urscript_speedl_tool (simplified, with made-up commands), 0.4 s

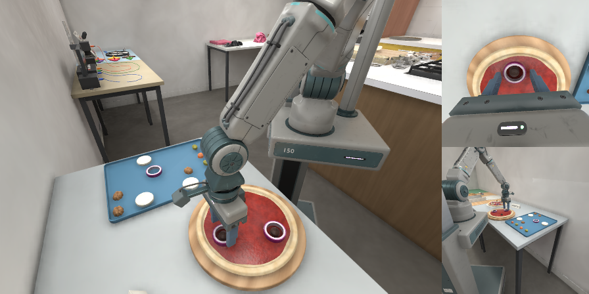R 1 432 298, -1 100 0, -50 0 87, 62. Base. Camera 1285, 0 56 83, 100 1 0

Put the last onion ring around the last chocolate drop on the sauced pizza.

speedl(in_tool([0.044, 0.178, -0.074, 0.00, 0.01, -0.28]), a=5)
rq_move(100)
set_base([0.000, 0.000, 0.000])
